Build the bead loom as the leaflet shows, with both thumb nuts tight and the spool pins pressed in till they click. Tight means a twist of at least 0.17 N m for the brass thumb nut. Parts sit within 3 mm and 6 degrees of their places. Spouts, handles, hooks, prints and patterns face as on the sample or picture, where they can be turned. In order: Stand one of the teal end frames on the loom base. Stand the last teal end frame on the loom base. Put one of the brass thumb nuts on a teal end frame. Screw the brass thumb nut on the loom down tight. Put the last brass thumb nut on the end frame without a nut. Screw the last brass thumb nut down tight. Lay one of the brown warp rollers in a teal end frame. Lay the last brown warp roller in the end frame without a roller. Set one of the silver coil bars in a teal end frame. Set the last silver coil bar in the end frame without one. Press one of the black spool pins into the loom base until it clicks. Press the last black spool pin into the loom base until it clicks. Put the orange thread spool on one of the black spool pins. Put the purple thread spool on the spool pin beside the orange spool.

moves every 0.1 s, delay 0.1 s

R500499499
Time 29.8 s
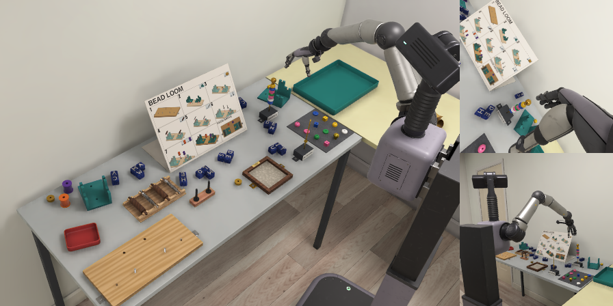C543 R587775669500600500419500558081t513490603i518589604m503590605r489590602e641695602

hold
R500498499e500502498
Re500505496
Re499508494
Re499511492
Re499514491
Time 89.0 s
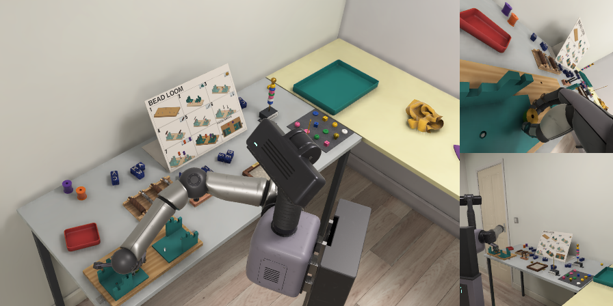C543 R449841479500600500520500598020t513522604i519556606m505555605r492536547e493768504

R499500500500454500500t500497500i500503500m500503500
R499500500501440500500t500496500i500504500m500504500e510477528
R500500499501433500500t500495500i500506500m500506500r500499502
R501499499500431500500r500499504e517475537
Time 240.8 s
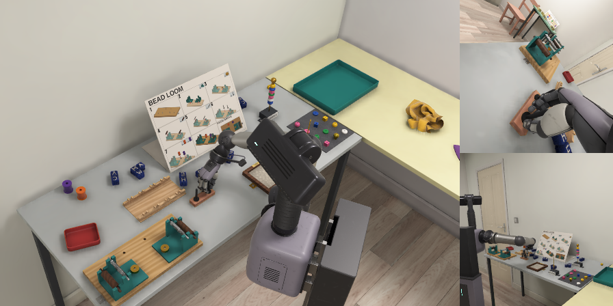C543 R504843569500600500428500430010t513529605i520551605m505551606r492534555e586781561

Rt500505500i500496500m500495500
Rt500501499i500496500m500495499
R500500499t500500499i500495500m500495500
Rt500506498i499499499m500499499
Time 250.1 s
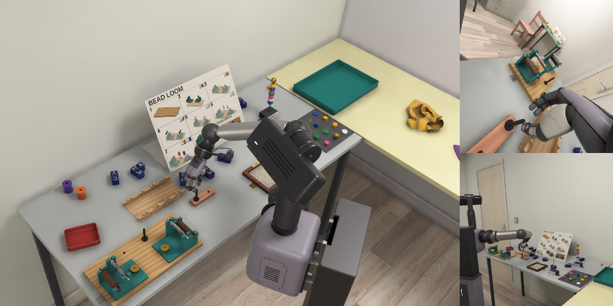C543 R493829558500600500442500419022t513522605i520557605m505557605r492534555e575768565

hold
hold
R500508500t500503500i500497500m500498500
R500516500t500506499m500499500
R500527500t500502500m500498501
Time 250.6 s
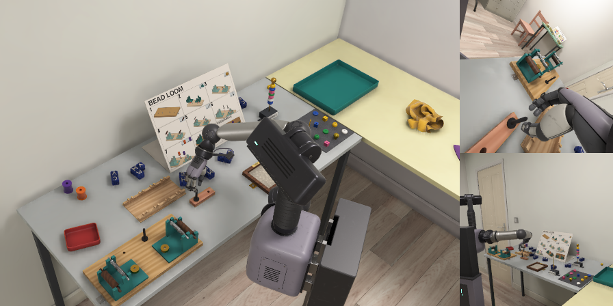C543 R494830559500600500442500419020t513523605i520556605m505556605r492534555e575769565

R500533499m500499500
R500532499t500499500
R500525499
R500515499
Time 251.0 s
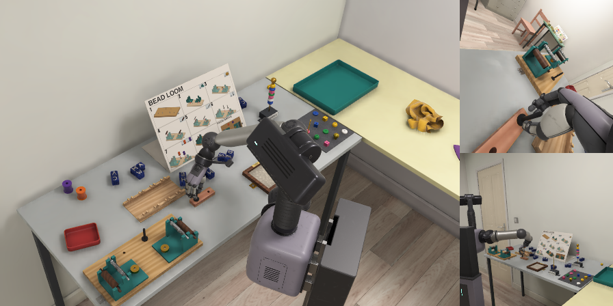C543 R494840559500600500442500419017t513525605i520554605m505554605r492534555e572768565

hold
hold
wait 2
Rt500505500i500495500m500496500
R499499499500501500500
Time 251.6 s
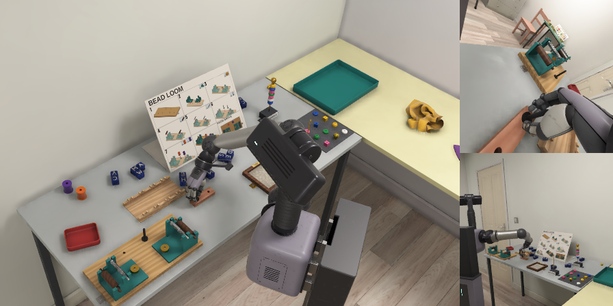C543 R494843559500600500442500419017t513525604i520554605m505554605r492534555e570768565

Rt500505500i500494500m500496500
Rt500505500i500494500m500495500
Rt500504500i500494500
Rt500505500i499494500m500495500
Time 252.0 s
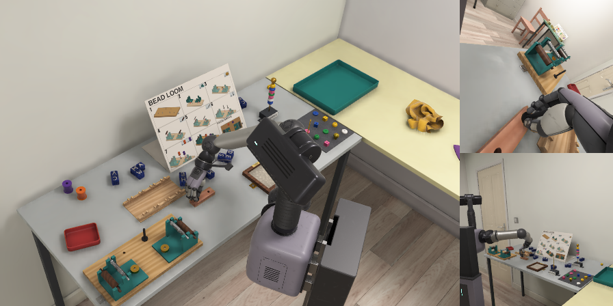C543 R494843559500600500441500419007t513530605i520549606m505550605r492534555e570768565

Rt500499500i499497500m500495500
Ri499499499m500495500
Rt501505498i499496498m500500499
Rt501509498r500500498
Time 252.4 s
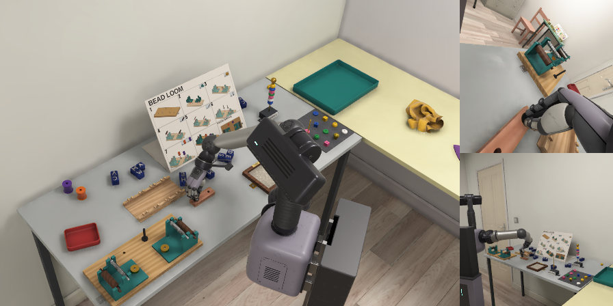C543 R494843559500600500441500419002t512530605i520544606m505544606r492534555e570768565

Rm500501499
R500498500t501507499r500500498
R500489500t501507498r500500498
R500477499500499500500
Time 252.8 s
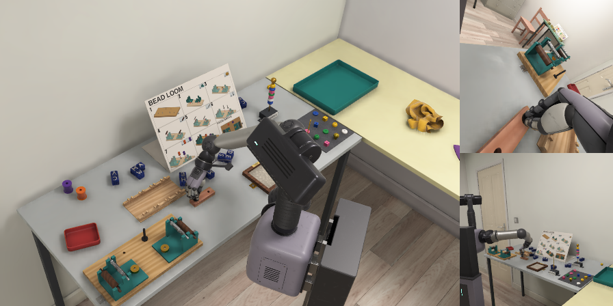C543 R494843559500600500441500419000t512531605i520542605m505545605r492534553e570768565

R500459498
R498446496t502506498i500501500m500498499r500501499
R488444487
R477451476
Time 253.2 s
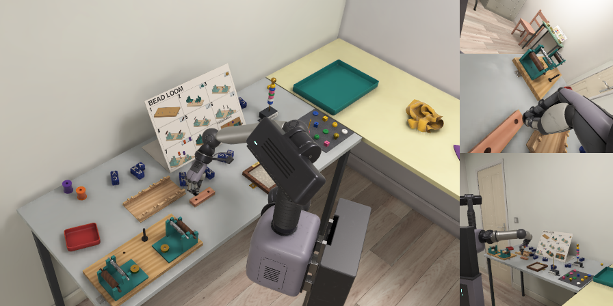C543 R493832559500600500442500419000t511532605i520541605m505546605r492534552e574768565

R464467464e472479502
R455483455e461474501
R451494450
R449498448
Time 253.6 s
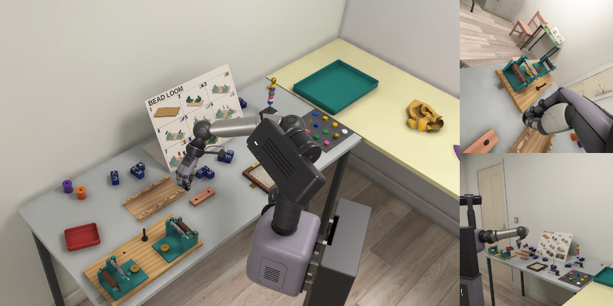C543 R484820549500600500442500419000t511532605i520541605m505546605r492535551e567762565

R449499448
R449500448t503507498m500497499
R449500448
R449500448r500500499
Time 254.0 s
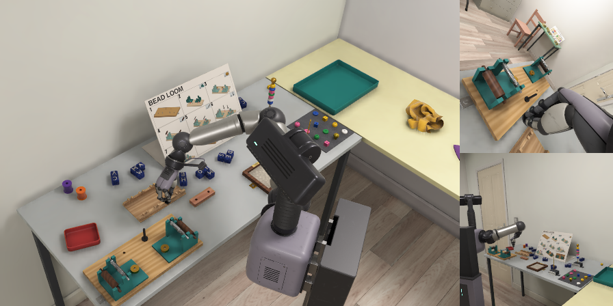C543 R471819534501600500442501419000t511532605i520541605m505546605r492535551e549753562

R449500448
R450501448
R451506449
R453514451
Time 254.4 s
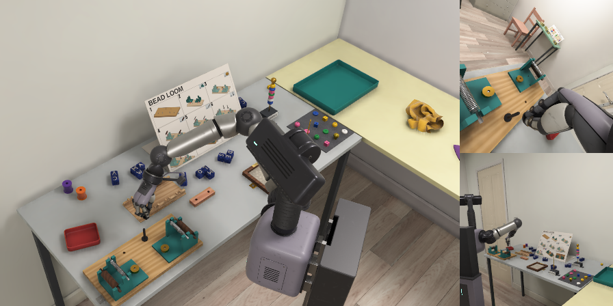C543 R452820515501600500442501419000t512532605i520542605m505546605r492535550e530750553

R460529458
R470542468e462528478
R482546480e474532487
R492540490
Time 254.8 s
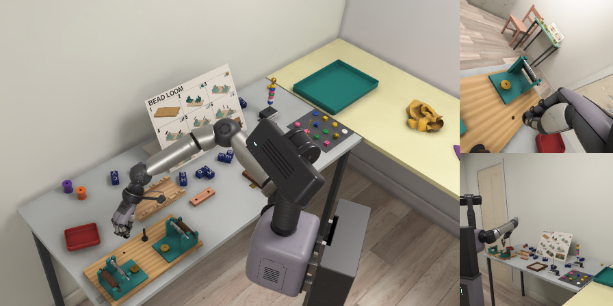C543 R439827500501600500442501419000t512532605i520542605m505546605r492535550e514754543

R497525496
R500512498
hold
hold
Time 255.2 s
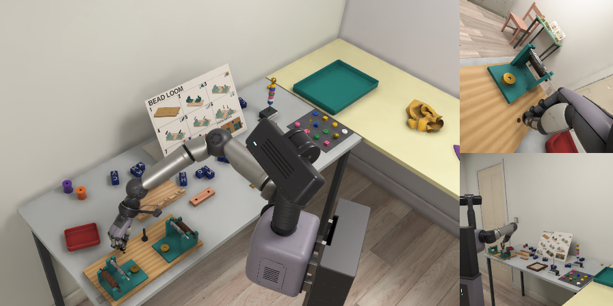C543 R437837498500600500442500419000t512532605i520542605m505546605r492535550e511761541

hold
hold
hold
hold
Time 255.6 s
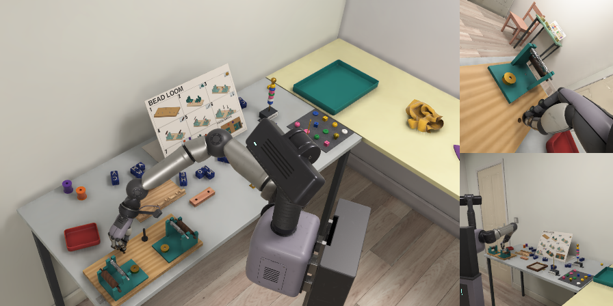C543 R437838498500600500442500419000t512532605i520542605m505546605r492535550e511761541

R501499499
hold
hold
R502503499
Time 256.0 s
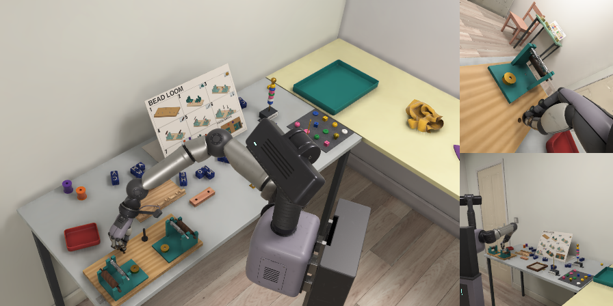C543 R437838498500600500442500419000t512532605i520542606m505546605r492535550e511761541

R502507499
R502509499
R501509499
R501508499
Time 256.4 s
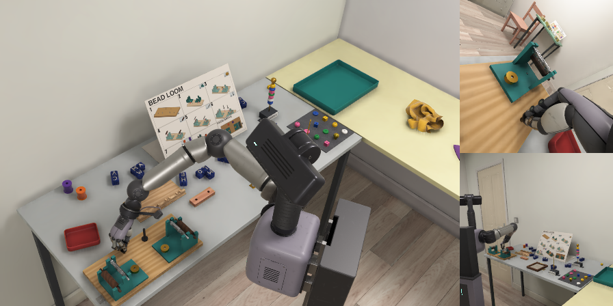C543 R438840498500600500442500419000t513533605i520542606m505546605r492535550e511762541

R501507499
hold
R501504499
hold
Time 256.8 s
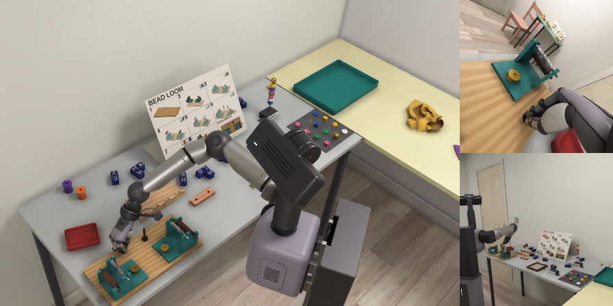C543 R438841498500600500442500419000t513533605i520542606m505545605r492535550e510763541

Rt500506498i499497499m500499500
hold
hold
R501504499
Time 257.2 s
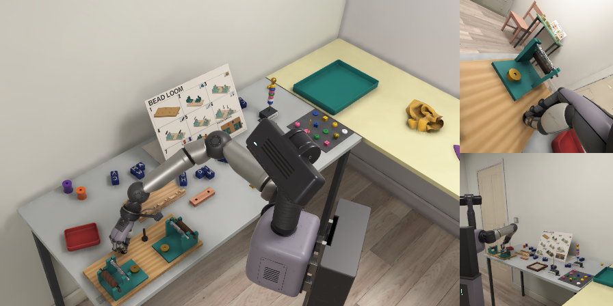C543 R438842498500600500442500419000t512533605i520542605m505545605r492535550e510763541

R501506499
R501509499
R501510499
R501512499
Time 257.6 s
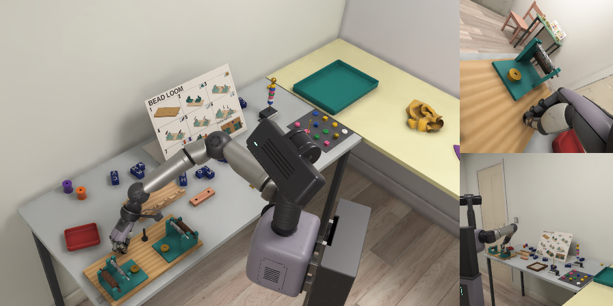C543 R438842498500600500442500419000t512532604i519541605m505545605r492535550e510764541

R501513500
R500512500
R501510500
hold
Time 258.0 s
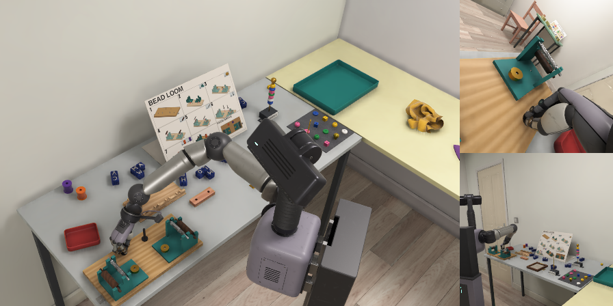C543 R438844498499600500442499419000t511532605i519541605m505545605r492535550e510765541

hold
R501506500
R501503501
R501499500
R501496500
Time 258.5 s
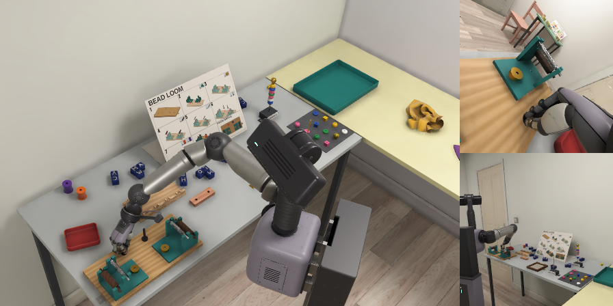C543 R438844498499600500442500419000t511532605i519541605m505545605r492535550e510765541

R501495500
Rt501505499
hold
hold
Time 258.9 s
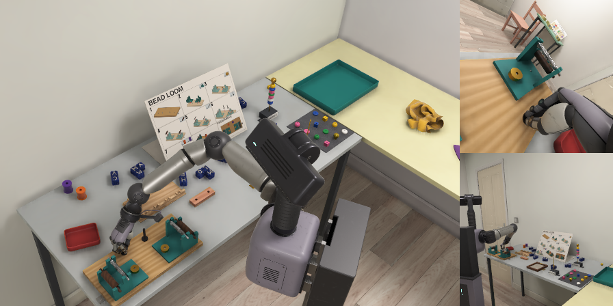C543 R438843498500600500442500419000t512533605i520542605m505546606r492535550e510764541

hold
Rt501504499i500498499
R500498499500501501500t500501500i500499500m500499500
Rt500499500i500501500m500501500
Rt500498500i500503501m500503500
Rt500497500i500505501m500504500
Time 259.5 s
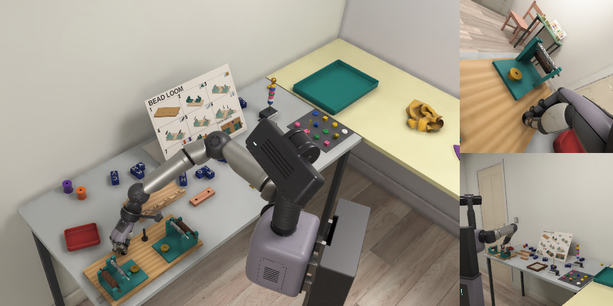C543 R438843498500600500442500419000t512532605i520541605m505547606r492535550e510764541

R500497500t500496500i499506501m500505500
R500490499t500490500i499512499m500509500r500499502
R500480500t501492500i500518498m500506500r500499504
R501467500t501495499i500518496
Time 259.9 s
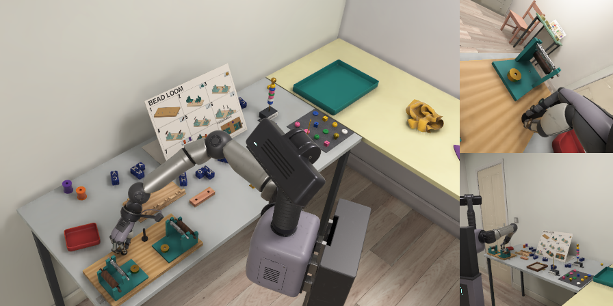C543 R438842498499600500441500419010t512527605i519547607m505553606r492534550e510763541

R502458502i501508499r500500503
R505452511500503500500i501499501
R509453524500506499500m500500499
R514465541500509499500r500500501
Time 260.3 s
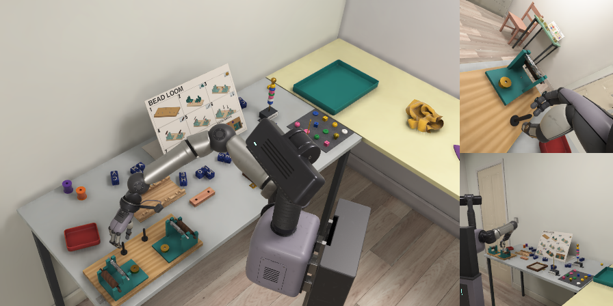C543 R438832499499600500441500419024t512522604i519561604m505556606r492534554e513756542

R517481552500510499500i500498500
R518501557500510500500
R517515554500510500500
R513523542500509500500
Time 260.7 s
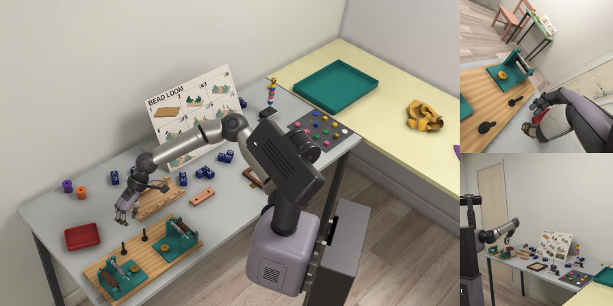C543 R442822514500600500433500426022t513522604i520557605m505556605r492534555e523751549

R509525528500507500500
R505518514
hold
R501503501
